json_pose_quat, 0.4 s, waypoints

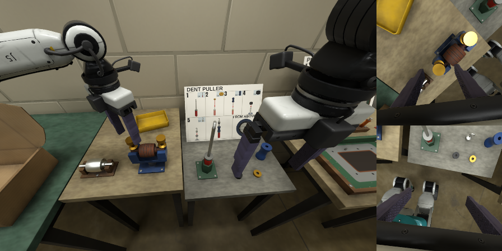R 280 -200 213, 0 0 -100, 0 -100 0, 128. L 462 149 164, 0 0 -100, -64 -77 0, 70. Base. Camera 152 -10 475, 73 -9 -68, -12 -99 0
{"right": {"position": [0.280, -0.200, 0.213], "rotation": [0.000, -1.000, 0.000, 0.000], "gripper": 0.128}, "left": {"position": [0.462, 0.149, 0.164], "rotation": [0.001, 0.940, -0.342, 0.000], "gripper": 0.070}, "base": [0.000, 0.000, 0.000]}

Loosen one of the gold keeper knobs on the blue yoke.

{"left": {"position": [0.462, 0.149, 0.137], "rotation": [0.001, 0.921, -0.390, -0.001], "gripper": 0.048}}
